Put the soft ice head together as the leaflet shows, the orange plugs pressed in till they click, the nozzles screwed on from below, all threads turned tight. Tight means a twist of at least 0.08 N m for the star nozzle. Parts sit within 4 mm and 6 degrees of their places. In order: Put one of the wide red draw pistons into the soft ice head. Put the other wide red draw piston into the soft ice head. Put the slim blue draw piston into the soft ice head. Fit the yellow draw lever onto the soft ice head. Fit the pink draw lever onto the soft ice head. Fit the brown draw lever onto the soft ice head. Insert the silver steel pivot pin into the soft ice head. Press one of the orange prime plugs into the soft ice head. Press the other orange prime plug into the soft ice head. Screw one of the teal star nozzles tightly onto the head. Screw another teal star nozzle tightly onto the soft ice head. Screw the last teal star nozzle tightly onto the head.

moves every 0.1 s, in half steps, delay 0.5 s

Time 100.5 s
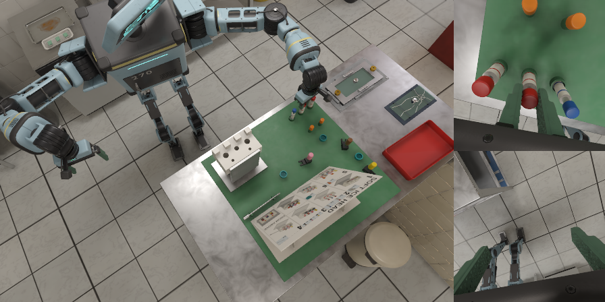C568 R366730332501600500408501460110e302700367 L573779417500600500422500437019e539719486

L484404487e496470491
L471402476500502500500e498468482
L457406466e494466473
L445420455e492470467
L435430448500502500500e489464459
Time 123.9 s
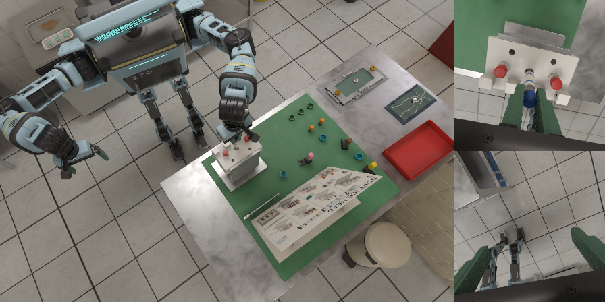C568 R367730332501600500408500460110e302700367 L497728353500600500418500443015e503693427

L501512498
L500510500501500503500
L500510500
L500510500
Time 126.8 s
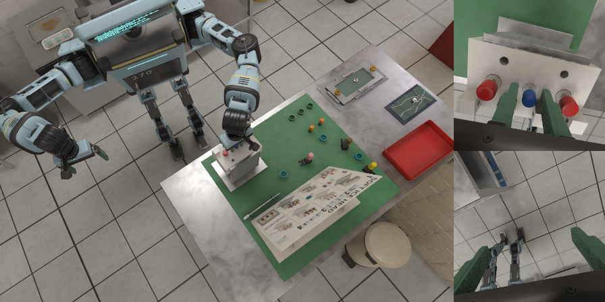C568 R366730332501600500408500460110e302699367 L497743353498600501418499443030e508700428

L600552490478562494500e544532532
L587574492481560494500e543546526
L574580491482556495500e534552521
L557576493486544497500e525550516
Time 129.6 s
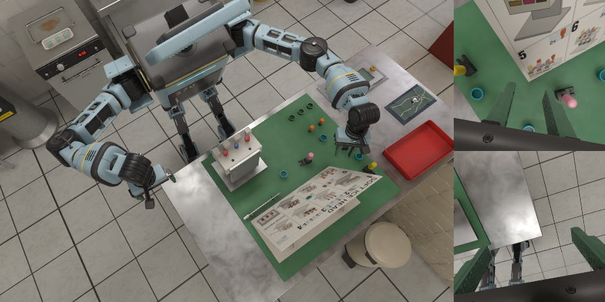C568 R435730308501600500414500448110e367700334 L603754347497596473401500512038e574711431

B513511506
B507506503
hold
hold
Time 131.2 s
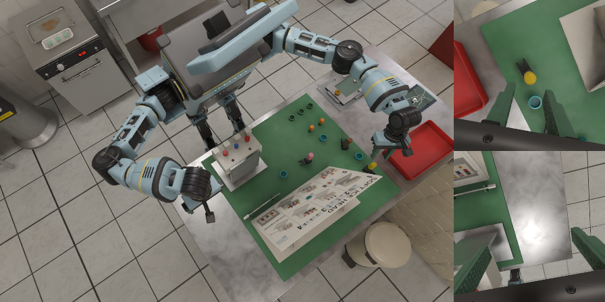C568 R473730298501600500418501442110e403700320 L636766346499596473400500505038e602718430

L498538493500506500500
L496548489
L499544489499502502500
L499542489
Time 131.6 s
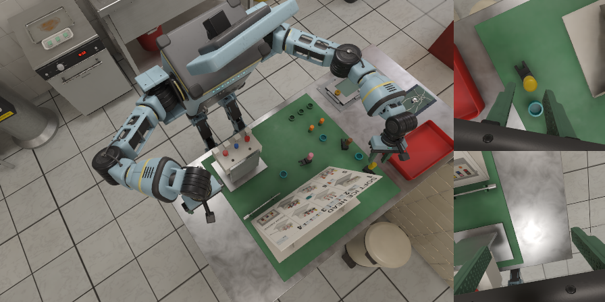C568 R473730299501600500418501442110e403700320 L636769346499596473400500505038e602719429

L498538490
L498524493
hold
hold
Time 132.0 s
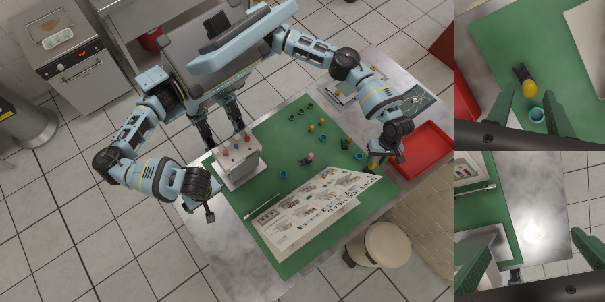C568 R473730299501600500418500442110e403700320 L636777344498596473400500508038e600724426

L502500501500500500462
hold
hold
hold
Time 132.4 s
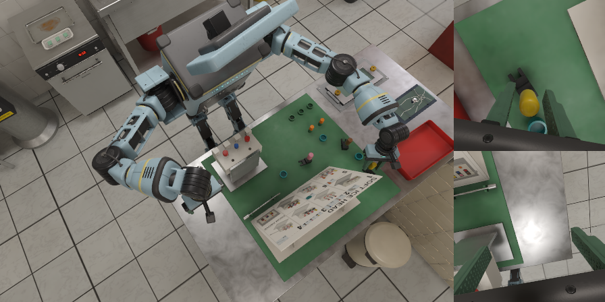C568 R473730299501600500418500442110e403700320 L636783342497596473400500508038e599727424

hold
hold
hold
L486472504e513476516
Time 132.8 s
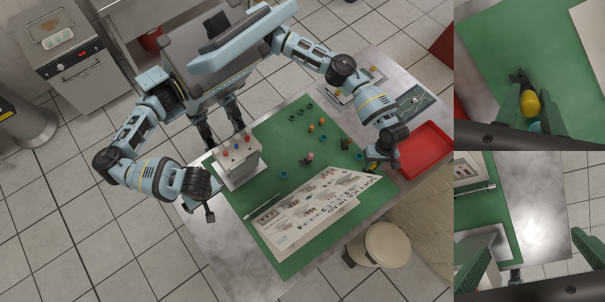C568 R473730299501600500418501442110e403700320 L636783342497596473400500508020e599727424

L471444506
L449426514500502500500
L426430521
L418432524500504500500
L414434523
L414434523500504503500e509462532
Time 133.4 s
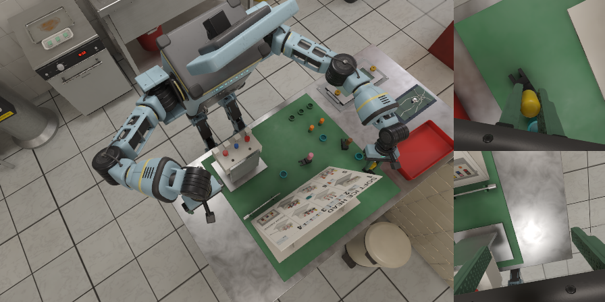C568 R473730298501600500418501442110e403700320 L634779343498596473400500508020e601722428

L411432524500504503500e505458525
L412432522502504501500
L414434523502504501500
L414432523500504500500
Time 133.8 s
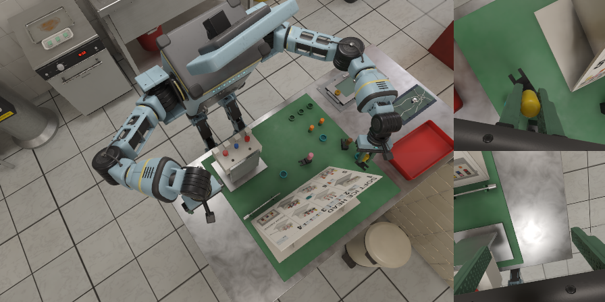C568 R473730299501600500418501442110e403700320 L619765347498596473401501510020e606714439

L414434523500504500500
L412434522499504502500e489460501
L415436522500504503500e487458500
L428444519
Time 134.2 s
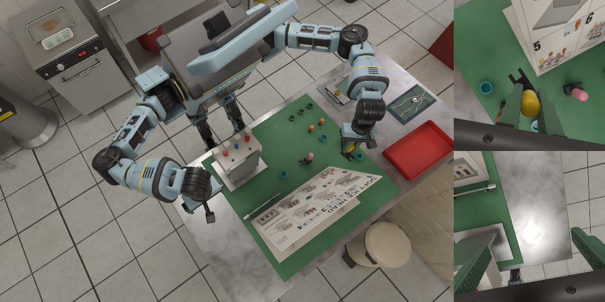C568 R473730299501600500418501442110e403700320 L600750352497596473401500513020e607706444

L444458515500502500500
L468480509
hold
hold
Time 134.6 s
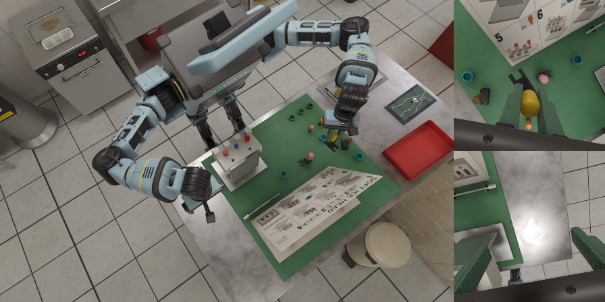C568 R473730299501600500418501442110e403700320 L584738357496596473401500515020e606700445

L501498498
B499499500
B496496500
B492490499
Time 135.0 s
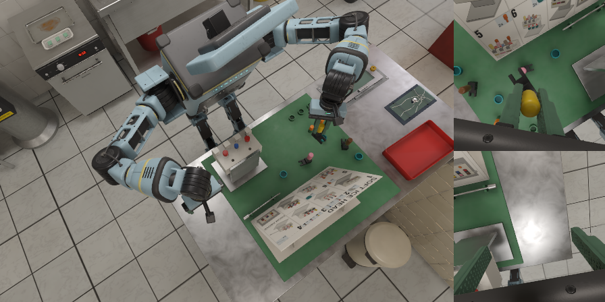C568 R473730299501600500418500442110e403700320 L571729360496596473401500516020e603695444

B486483499
B480477499
B475471499
B472468498
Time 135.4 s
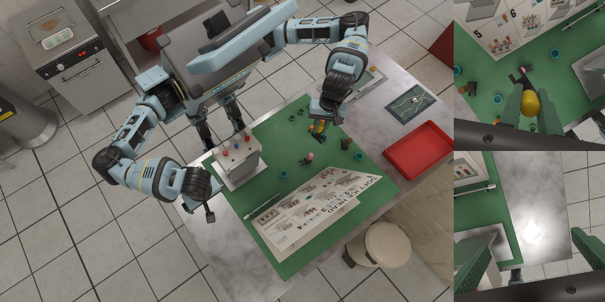C568 R473730299501600500418500442110e402700320 L571729360495596473401500517020e602695444

B471467498
B471466498
B472467499
B475470499
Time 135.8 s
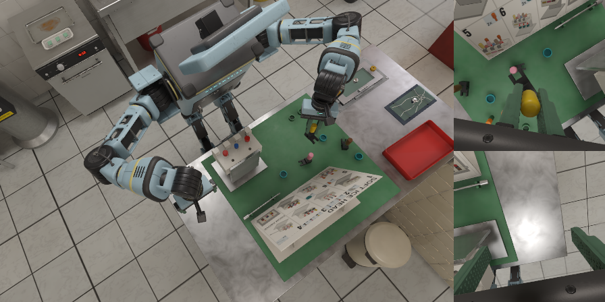C568 R462730299500600500418500443110e390699322 L561729361495596473401500517020e590695445

B479475499
B484481499
B489487499
hold
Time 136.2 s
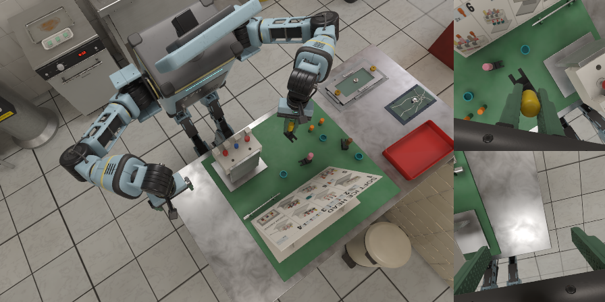C568 R444730301501600500418500443110e375700323 L544729362495596473402500517020e576695445

hold
hold
hold
hold
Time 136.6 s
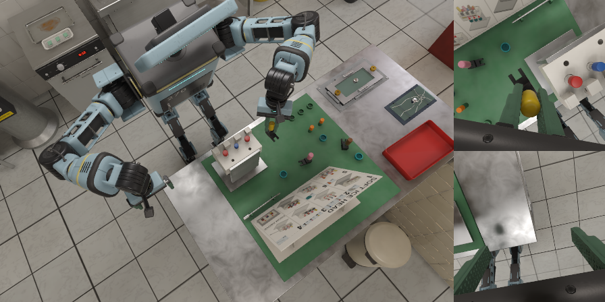C568 R428730303501600500418501443110e358700325 L527729363495596473402500518020e560695446

hold
hold
hold
L471490507
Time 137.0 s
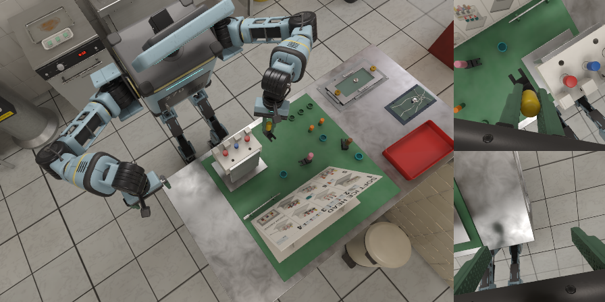C568 R428730303501600500418500443110e358700325 L527729363495596473402500518020e560695446

L437480515
L414472519
L409474520
L416478519e476468479
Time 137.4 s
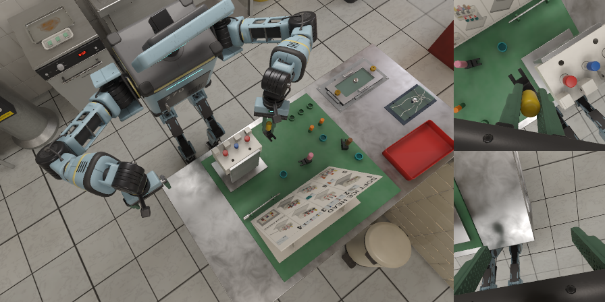C568 R427730303501600500418501443110e358700325 L527729363495596473402500518020e560695446

L431488517e479472485
L454508511
L474526507
L490524502
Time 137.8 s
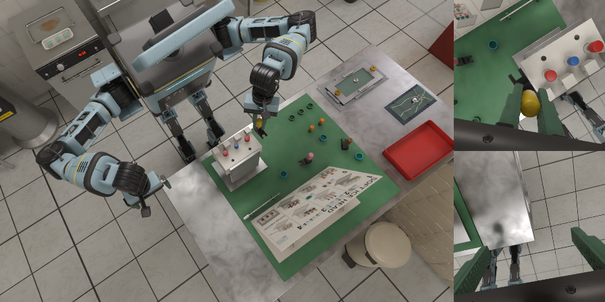C568 R427730303501600500418501443110e358699325 L513725366495596473402500518020e556690443

hold
hold
hold
L500502500
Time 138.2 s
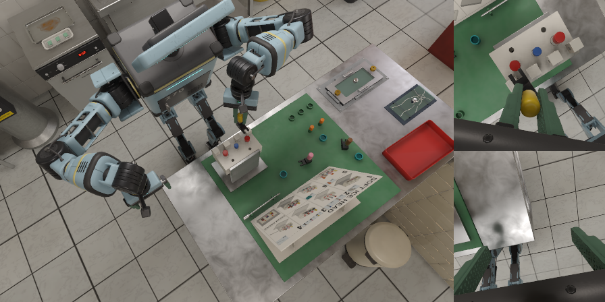C568 R427730303501600500418501443110e358700325 L500724369495596473402500518020e553687440

L502508501500502500500
L502512501
L502512501
L502510501
L502510501500502500500
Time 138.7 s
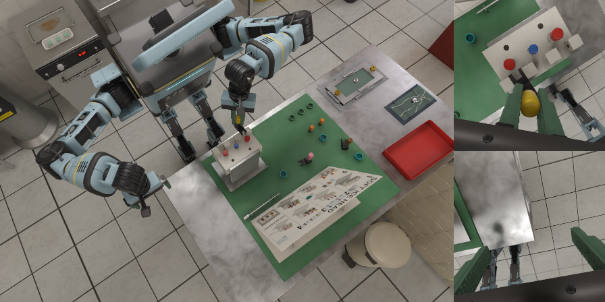C568 R427730303501600500418501443110e358700325 L499726369495596473402500518020e554687440

L500510500
L500512500
L500512500
L501508498
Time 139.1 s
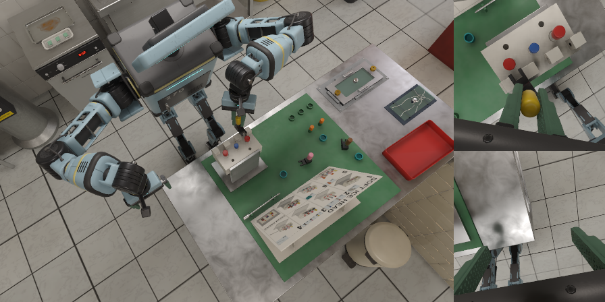C568 R427730303501600500418501443110e358700325 L500729370495596473402500519020e554689440

L501504498
hold
hold
hold
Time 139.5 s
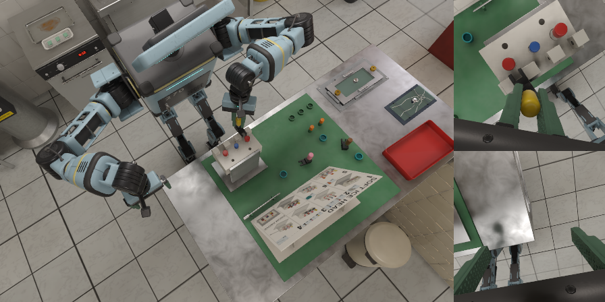C568 R427730303501600500418501443110e358700325 L500731370495596473402500520020e555690440

L500512500
L501522498
L506520492
L511512483
L515504479
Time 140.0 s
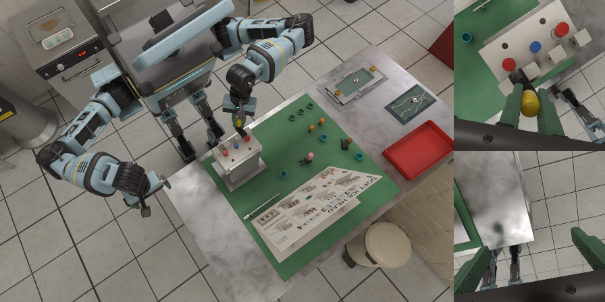C568 R427730303501600500418501443110e358700325 L500732369495596473402500520020e555691440

L514500480
L507500488498500499500e499494502
L503500497498500499514
hold
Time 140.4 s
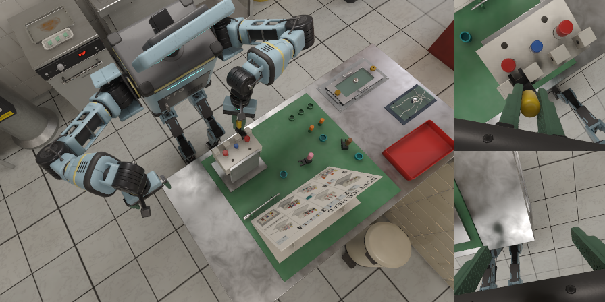C568 R427730303501600500418501443110e358700325 L501735368495596473402500519020e556693439

hold
hold
hold
hold
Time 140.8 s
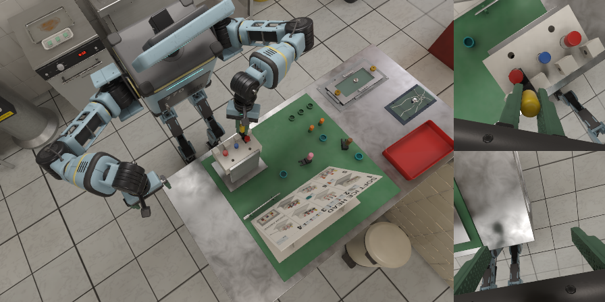C568 R427730303501600500418500443110e358699325 L503736365495596472402500520021e555692438

L500474506
L504450514
L507438516
L517442514503500500505
L548454502506500500500
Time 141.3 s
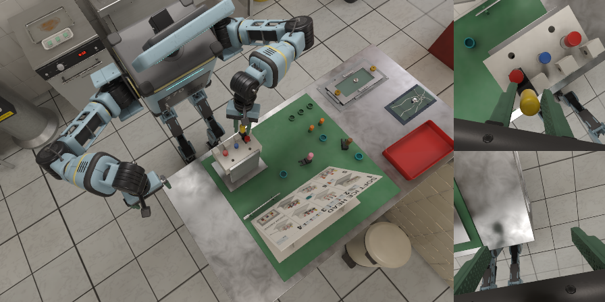C568 R427730303501600500418501443110e358700325 L503736365495596472402501520034e555692439

L581472487506500500500
L602494481507500498500e511510515
L609510479510498498500e509514505
L607526478510498498500e508520496
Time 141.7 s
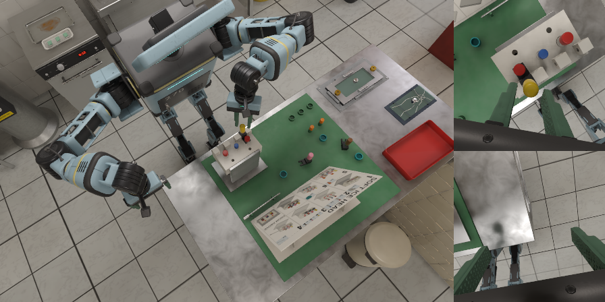C568 R427730303501600500418501443110e358699325 L505724368495596473402501520036e555688441

L605542478511500496500e508526491
L600556480511500496500e508530491
L595564481513500498500
L588572483511498496500
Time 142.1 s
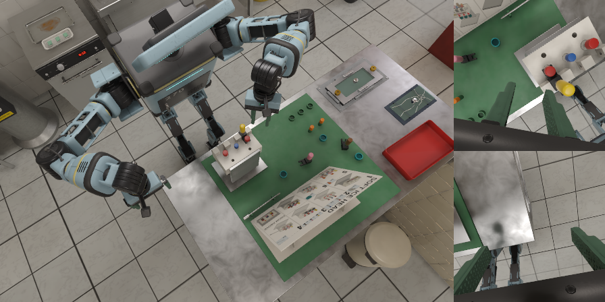C568 R427730303501600500418500443110e358700325 L525721365496598479402500519039e557690444

L581578485511498496500
L578584485511500496500
L574588484511500496500e493534468
L570592486508500496500
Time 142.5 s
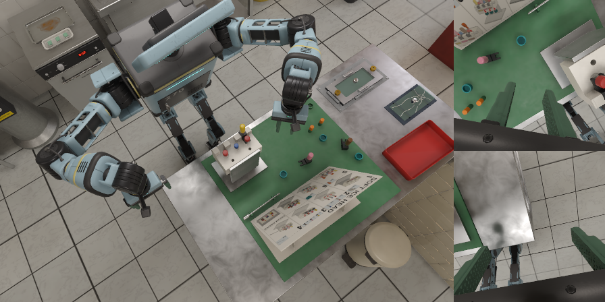C568 R427730303501600500418500443110e358700325 L544730361497599486402500519039e558695443

L563588488508500496500
L543582492
L524564494501500498500
L510536498
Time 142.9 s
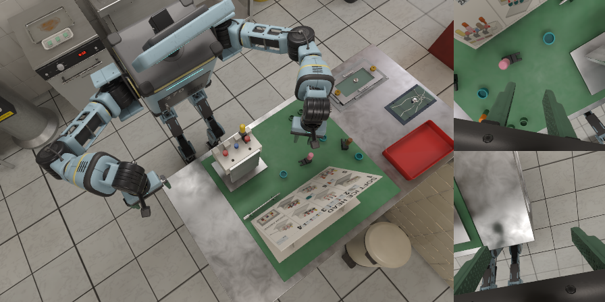C568 R427730303501600500418500443110e358699325 L564750357499600496402500519039e558705435

hold
hold
L498500499
hold
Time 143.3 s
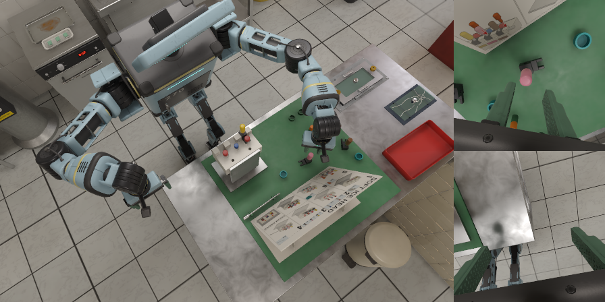C568 R427730302501600500418500443110e358699325 L573766355500600500402500519039e557712431

hold
L499518502
L500538503502498501500
L502548504
L502546501e501516498
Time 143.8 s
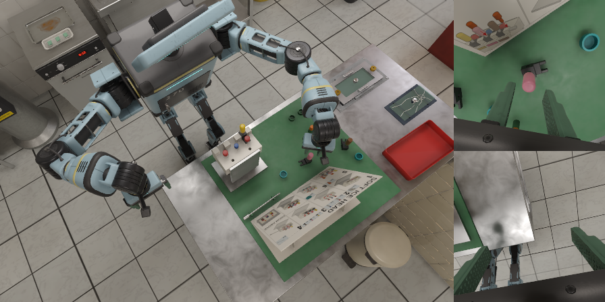C568 R427730303501600500418501443110e358699325 L574769355500600500402500519039e557714430

L500546500
L500540500
L500524500
hold
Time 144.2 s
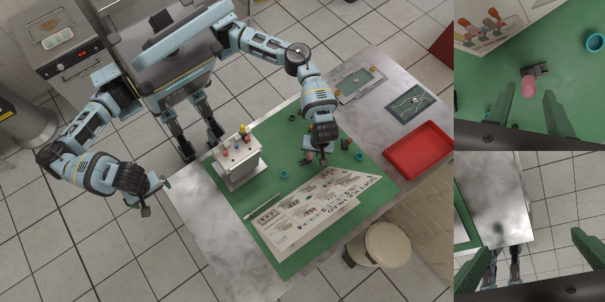C568 R427730303501600500418501443110e358699325 L574775355500600501402500518039e557718430

hold
L500500500500500500461
L500500500
hold
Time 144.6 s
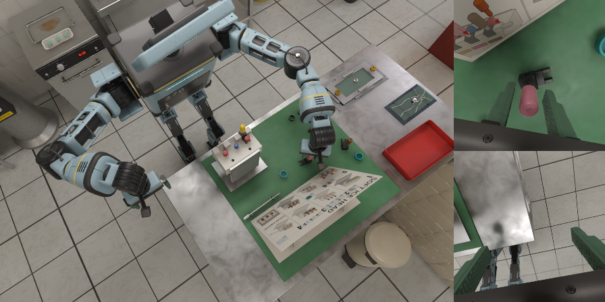C568 R427730303501600500418501443110e358700325 L574783355500600501402500518039e557721430

hold
hold
hold
L493468499
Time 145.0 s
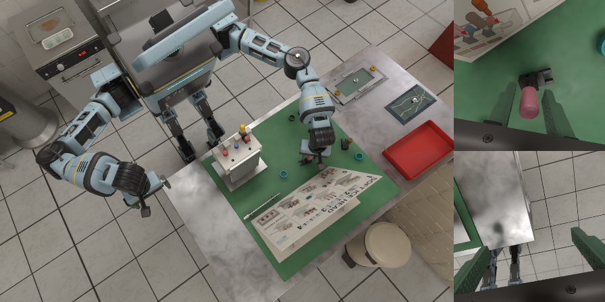C568 R427730303501600500418501443110e358699325 L574783355500600501402500518029e557721430

L484436497500496500500
L467414490498484499500
L446414486500472500500e491450495
L432416482500462500500
L426422482500454500500
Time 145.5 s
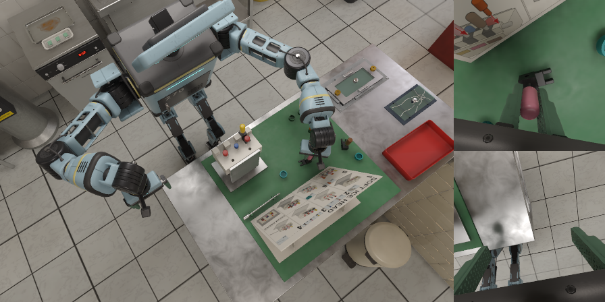C568 R427730303501600500418500443110e358700325 L574781355500600501402500518020e557720430

L422426481500448500500
L417428480500444500500
L415430480500438500500e470456477
L415432483500436500500e467452477
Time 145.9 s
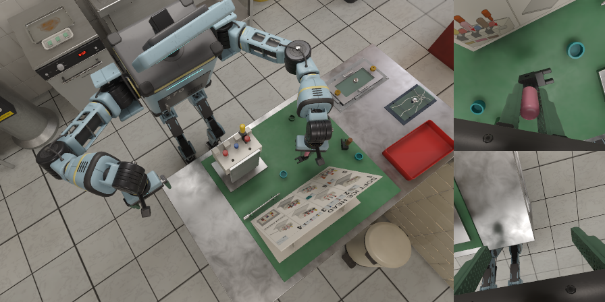C568 R427730303501600500418500443110e358700325 L563763353500600500400500499020e556710429

L414434485500434500500e463454479
L414438488500434500500
L411440491499434502500
L407442495499436502500
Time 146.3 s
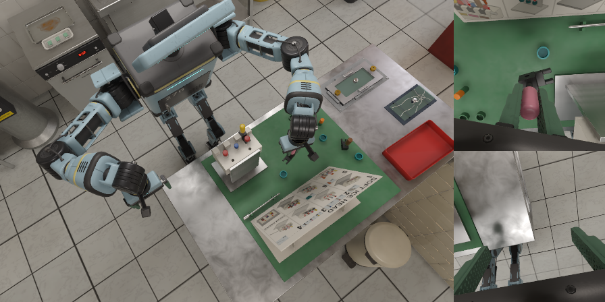C568 R427730303501600500418500443110e358700325 L546747349500600500409500459020e550702425

L404448508500436500500
L404456521500440500500e472456502
L407468539500442500500e483456514
L412480554500448500500e492460522
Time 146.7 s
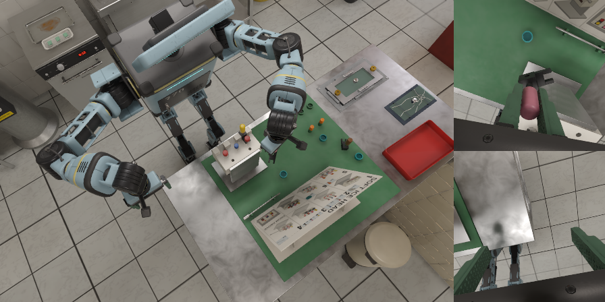C568 R427730303501600500418500443110e358700325 L527734346500600500439500421020e542692420

L422494562500456500500e499468526
L430504561499462502500e502474525
L450520547500476503500
L470530530502488501500
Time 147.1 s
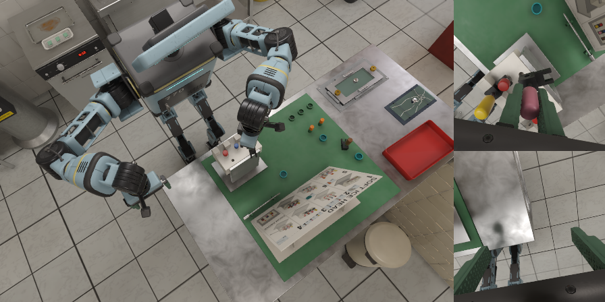C568 R427730303501600500418501443110e358700325 L509725349500600500474500403020e537686419

L486524514
L495510503500498500500
hold
hold
